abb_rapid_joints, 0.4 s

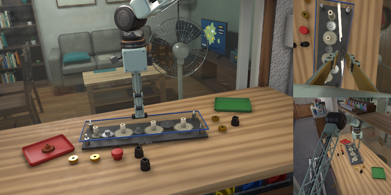R joints -43 44 74 0 62 -36, 708 625 79, 0 0 -100, 98 -19 0, 32. Torso joints 13. Base. Camera -226 816 495, 91 -22 -36, -26 -96 -7
MoveAbsJ [-42.7,44.0,73.8,0.0,62.2,-36.1], vmax, fine, tool0;
g_MoveTo 32.3;
Set_torso [13.1];
Set_base [0.0,0.0,0.0];

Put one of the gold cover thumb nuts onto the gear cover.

MoveAbsJ [-42.0,38.9,82.6,0.0,58.3,-48.1], vmax, fine, tool0;
g_MoveTo 44.3;
Set_base [0.1,-0.2,0.0];
